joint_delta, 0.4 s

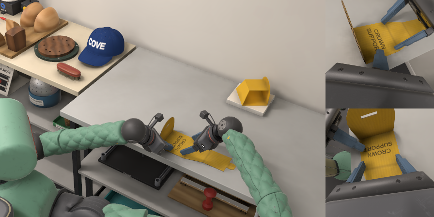R joints -31 92 32 117 -54 61 -54, 624 -448 21, 20 66 -73, 96 -29 0, 87. L joints 61 -4 -66 112 -150 89 43, 593 -375 17, 50 -56 -66, -75 -66 0, 0. Torso joints 454. Camera -713 -557 1256, 77 13 -63, 22 -97 7

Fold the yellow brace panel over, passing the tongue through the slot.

R533415540461486621476500 L498501498498501500499500 T499
